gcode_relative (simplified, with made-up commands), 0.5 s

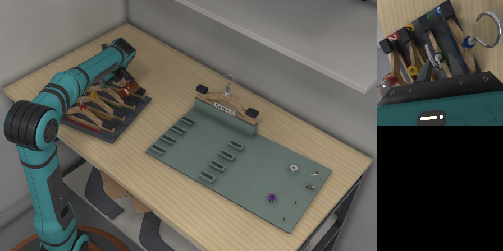R 615 172 118, 11 45 -89, 97 -24 0, 40. Camera -612 -798 1376, 65 32 -69, 46 -89 3

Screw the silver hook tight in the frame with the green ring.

G91 G1 X-0.1 Y0.6 Z-0.8 A0.5 B-0.1 C0.0 S0.0
